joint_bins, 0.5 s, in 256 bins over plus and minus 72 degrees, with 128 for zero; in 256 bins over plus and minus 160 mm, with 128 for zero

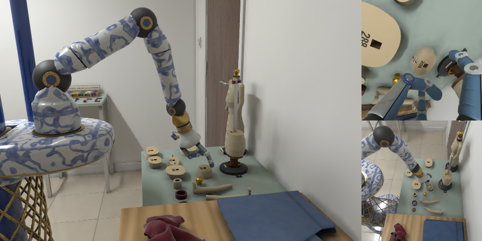R joints -11 55 5 110 48 -9 -41, 550 123 58, 36 4 -93, 93 9 36, 94, tips 0 27 99, 60 35 147, -60 34 147. Torso joints 590. Base. Camera 331 -967 533, 13 96 -26, 99 -14 -2

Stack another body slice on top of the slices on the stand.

130 130 130 127 126 126 128 170 128 128 128 128 128 128 128 128 128 128 128 128 128
